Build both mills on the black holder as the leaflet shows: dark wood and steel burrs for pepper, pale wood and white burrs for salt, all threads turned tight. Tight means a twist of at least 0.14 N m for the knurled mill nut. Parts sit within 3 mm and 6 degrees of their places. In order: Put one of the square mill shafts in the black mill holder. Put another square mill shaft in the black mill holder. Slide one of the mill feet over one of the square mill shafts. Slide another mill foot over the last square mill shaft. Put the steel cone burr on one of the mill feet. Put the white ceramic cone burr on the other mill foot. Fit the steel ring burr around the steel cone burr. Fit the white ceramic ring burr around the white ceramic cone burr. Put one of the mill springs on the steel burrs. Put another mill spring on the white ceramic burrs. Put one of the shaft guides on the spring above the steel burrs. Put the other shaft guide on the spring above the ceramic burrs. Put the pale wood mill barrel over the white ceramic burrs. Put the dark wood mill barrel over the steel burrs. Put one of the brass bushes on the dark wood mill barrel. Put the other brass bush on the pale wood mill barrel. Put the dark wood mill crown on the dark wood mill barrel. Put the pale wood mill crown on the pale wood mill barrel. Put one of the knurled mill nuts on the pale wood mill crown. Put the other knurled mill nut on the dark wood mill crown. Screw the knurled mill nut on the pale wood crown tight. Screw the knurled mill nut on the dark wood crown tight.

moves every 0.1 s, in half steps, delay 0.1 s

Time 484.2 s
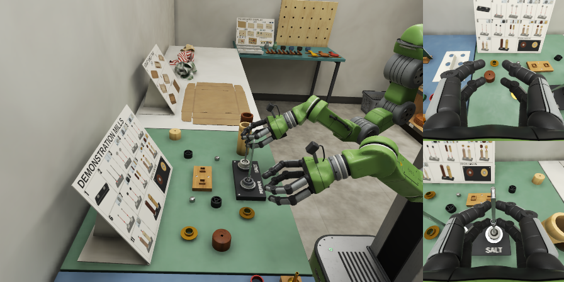C531 R535634473414551499498499600004t518490647i518510646m482511647r482488647e653633501 L540616390410544505505500600028t518522647i518478646m482478647r482522646e662624407

R502562500r500517492
R502550500r500518492
R502534502
R502520502m500483493
R502516502
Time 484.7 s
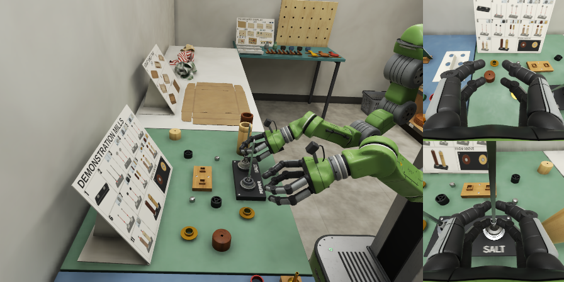C531 R535647473414551499498499600004t518490647i518510646m482511647r482488647e657638502 L540616390410544505505500600028t518522647i518478646m482478647r482522646e662624407

R502512500t500494500i500506500m500489494r500512493
Rt500488500i500512500m500496494r500505493
Rt500489500m500498495r500502494
R502498502m500500496r500500496
Rm500501498r500499498
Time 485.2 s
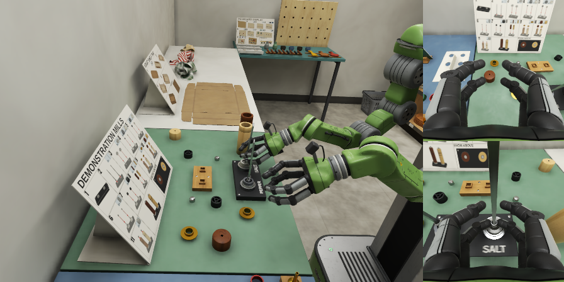C531 R535649473414551499498499600025t518479647i518520646m482513644r482488643e658638502 L540616390410544505505500600028t518522647i518478646m482478647r482522646e662624407

Rm500502500r500497501
Rm500503501r500496502
Rm500506503r500494503
Rm500506503r500493503
Rm500505503r500495503
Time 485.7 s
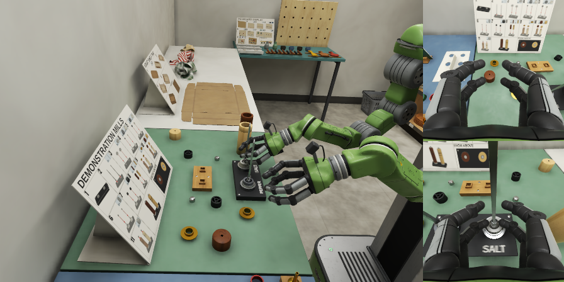C531 R535649473414551499498499600028t518478647i518522646m482518645r482482644e658638502 L540616390410544505505500600028t518522647i518478646m482478647r482522646e662624407

Rr500497502
hold
hold
R502500504
hold
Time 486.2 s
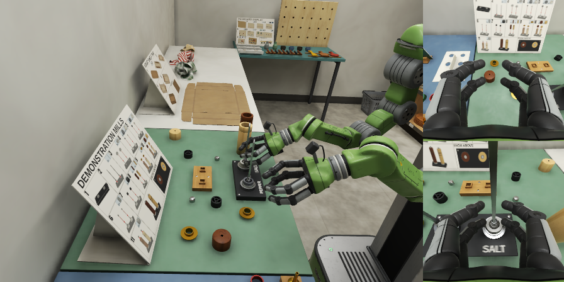C531 R535649473414551499498499600028t518478647i518522646m482522647r482478647e658638502 L540616390410544505505500600028t518522647i518478646m482478647r482522646e662624407

hold
hold
R518488502 L493510511498506500500t500506500i500495500m500495500r500506500
R534474502 L484522522498512500500t500511500i500489500m500489500r500511500
R549460507 L474536537500520498500t500510500r500511500
R550448519 L465546546500524496500t500506500i500493500m500493500
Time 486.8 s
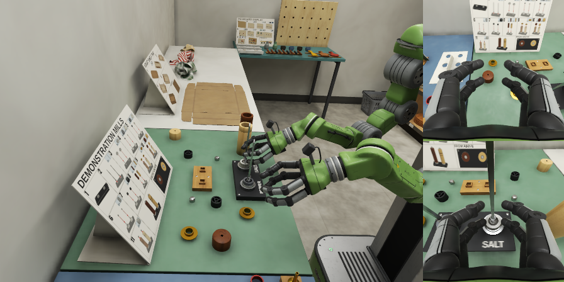C531 R539647474414551499498499600028t518478647i518522646m482522647r482478647e660639503 L538618392411545508509500600039t518528647i518473646m482473647r482527646e661624407

R531438545498498502500 L455558553498528496500
R505432568498496504500 L454560557498530496500
R491434583498496504500 L452562559498532496500
R486438592500496504500 L452562559498532496500
R484450596500496504500 L454562557498530496500
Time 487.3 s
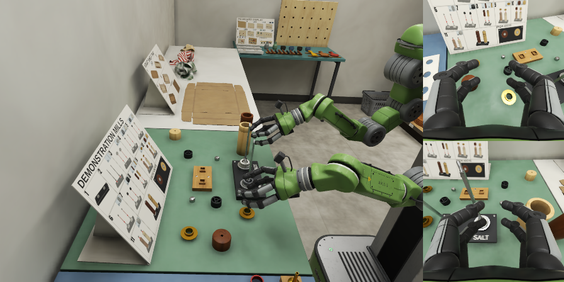C531 R544632486413549496496500600028t518478647i518522646m482522647r482478647e664636508 L527633407417548529534501594051t518533647i518467646m482467647r482534646e651625406

R483458600500496504500 L454560557500530496500
R483464602500496504500 L457556553500530496500
R483466602498496504500 L461550548498528496500
R484466598498496504500 L470538537498520496500
R488470592500496504500 L481526526500514498500
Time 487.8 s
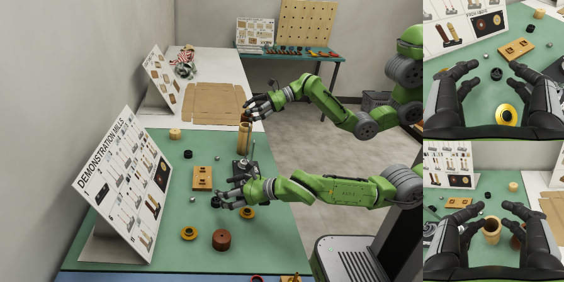C531 R539621512412546492491500600028t518478647i518522646m482522647r482478647e660633514 L515649421430552549558500582051t518533647i518467646m482467647r482534646e635622404

R492476571500496504500 L493512513
R495482549 L500502504
R499490524500500502500
hold
hold
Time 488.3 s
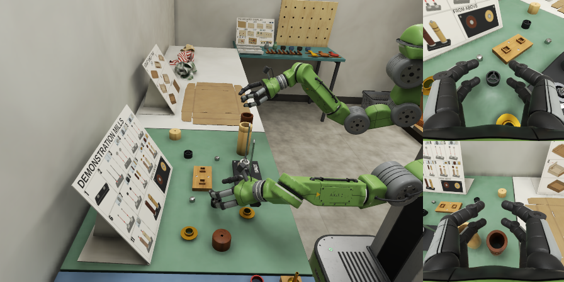C531 R536616528411544489488500599028t518478647i518522646m482522647r482478647e655630519 L512652425434553553563500578051t518533647i518467646m482467647r482534646e630621404

hold
R502498500
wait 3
L497508506
L489520511
L487528513498500500500
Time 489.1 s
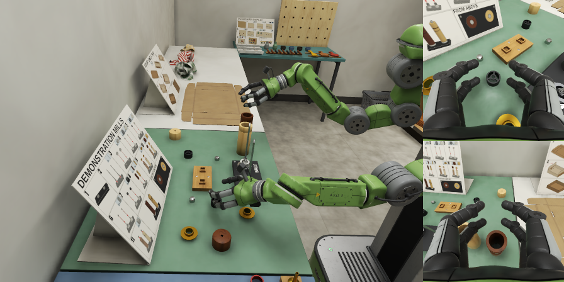C531 R536616528411544490488500599028t518478647i518522646m482522647r482478647e655630519 L512653425434553553563500578051t518533647i518467646m482467647r482534646e630621405

L489528511t500497500i500503500m500503500r500497500
L491526509t500491500i500508500m500509500r500492500
L493522509t500488500i500512500m500512500r500488500
L496512504t500496500i500504500m500504500r500495500
Lt500495499i500507499m500507498r500493499
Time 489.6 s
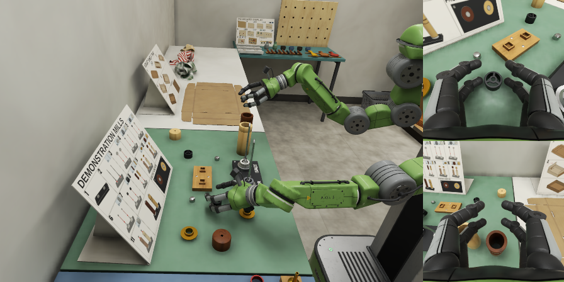C531 R536616528411544490488500599028t518478647i518522646m482522647r482478647e655630519 L508661428434553553563500578036t518525647i518473646m482474647r482527647e626621406

L502498500t500496498i500506498m500508497r500493498
Lt500495498i500507498m500508498
Lt500497499i500504499
hold
hold
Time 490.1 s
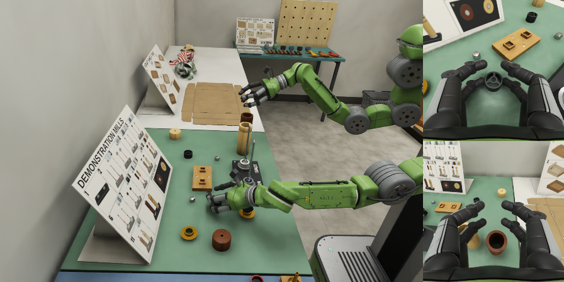C531 R536616528411544490488500599028t518478647i518522646m482522647r482478647e655630519 L508661428434553553563500578021t518519645i518482645m482477646r482524646e626621406

hold
L502480500
L502458502500496500500
L504432504500488500500
L509414507500478500500
L511400509500474500500
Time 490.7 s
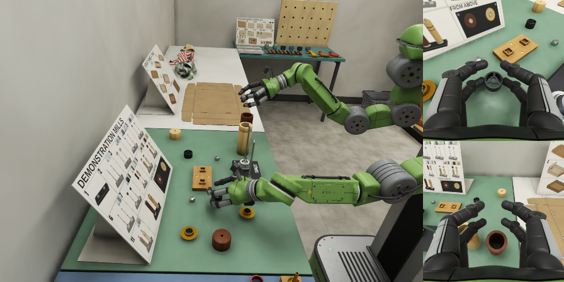C531 R536616528411544490488500599028t518478647i518522646m482522647r482478647e655630519 L508654429432553550560500580020t518518645i518483645m482477646r482524646e628620407

L511396509500472500500
L509396509500472500500
L511398509500470500500
L518400514500470500500
L527404523500468500500
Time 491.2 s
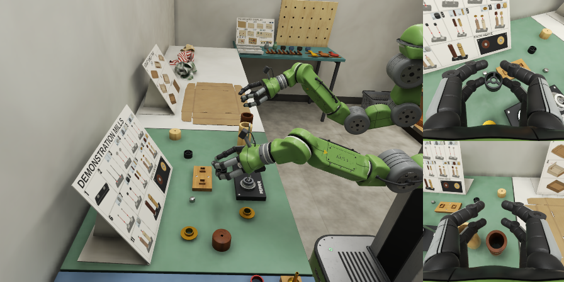C531 R536616528411544490488500599028t518478647i518522646m482522647r482478647e655630519 L510627430421553531537501593020t518518645i518483645m482477646r482524646e634614413

L542414536500466500500
L555428546500466500500
L564448553500468500500
L566464553500472500500
Re498498500 L553480543500480498500e521506530
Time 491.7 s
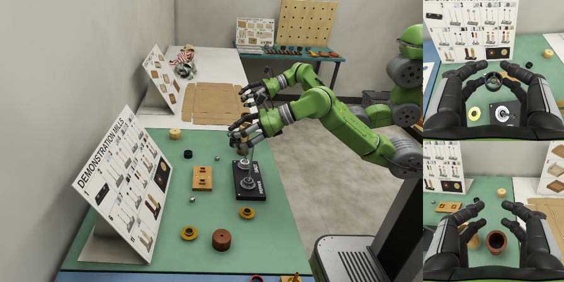C531 R536616528411544490488500599028t518478647i518522646m482522647r482478647e655630519 L521607439415552508509500600020t518518645i518483645m482477646r482524646e642610422

L535490528500486498500e508510521
Re496500500 L518498514e501508512
L509498505
hold
hold
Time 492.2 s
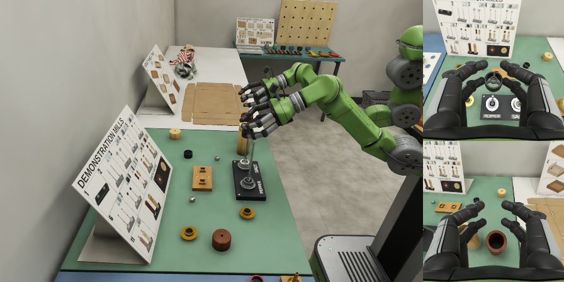C531 R536616528411544490488500599028t518478647i518522646m482522647r482478647e655630519 L529604446415553498498500600020t518518645i518483645m482477646r482524646e645611427

hold
hold
L512502499
L524504497
L530504499
L530502499
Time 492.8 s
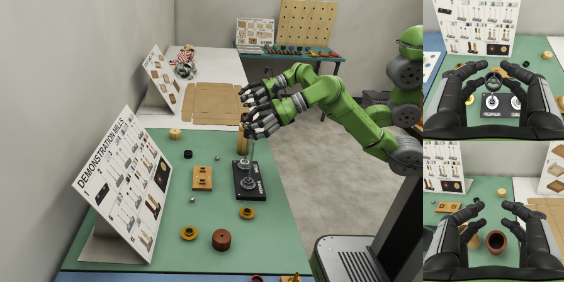C531 R536616528411544490488500599028t518478647i518522646m482522647r482478647e655630519 L532605446415553498498500600020t518518645i518483645m482477646r482524646e647612426

L520506498
L508510497
L502510498
L502514498
L502518500
